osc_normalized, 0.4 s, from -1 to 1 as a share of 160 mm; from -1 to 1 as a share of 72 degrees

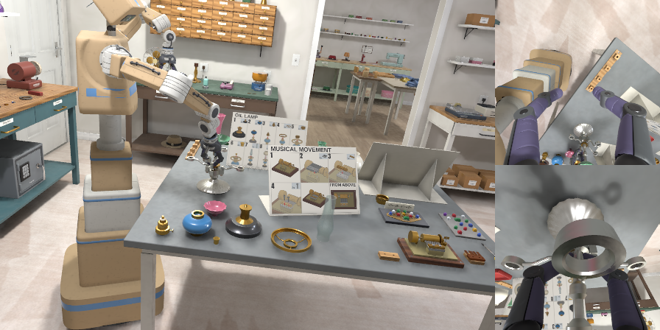R 425 -292 140, 23 39 -89, -81 58 5, 7, tips 0 -12 145, 0 12 146. L 303 284 392, 0 1 -100, 98 22 0, 45, tips 0 31 146, 0 -30 147. Base. Camera -29 -1824 766, 35 86 -36, 94 -34 10

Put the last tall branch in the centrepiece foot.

[0.010, 0.026, -0.052, -0.001, 0.009, 0.007, 1.00, 0.000, 0.000, 0.000, 0.000, 0.000, 0.000, 0.000, 0.000, 0.000, 0.000, 0.000, 0.000, 0.27, 0.000, 0.000, 0.000, 0.000, 0.000, 0.000, 0.000, 0.000, 0.000]
